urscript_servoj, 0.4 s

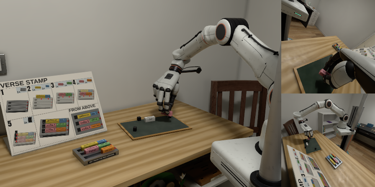R joints -5 56 61 -113 -107 80, 651 167 82, -2 7 -100, -64 76 7, 13, tips 21 50 176, 34 84 178, 9 84 177, -14 59 80, -31 59 73. Torso joints 555. Camera -533 620 548, 92 -24 -29, -25 -97 2
servoj([-0.0874, 0.9850, 1.0616, -1.9646, -1.8719, 1.3951])
rq_move(231)
set_thumb([0.021, 0.050, 0.176])
set_index([0.034, 0.084, 0.178])
set_middle([0.009, 0.084, 0.177])
set_ring([-0.014, 0.059, 0.080])
set_little([-0.031, 0.059, 0.073])
set_torso([0.555])

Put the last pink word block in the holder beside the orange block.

servoj([-0.1584, 0.6949, 1.4479, -1.9273, -1.4527, 1.3200])
rq_move(254)
set_thumb([0.023, 0.064, 0.172])
set_index([0.033, 0.076, 0.176])
set_middle([0.009, 0.078, 0.175])
set_ring([-0.014, 0.060, 0.079])
set_little([-0.030, 0.059, 0.073])
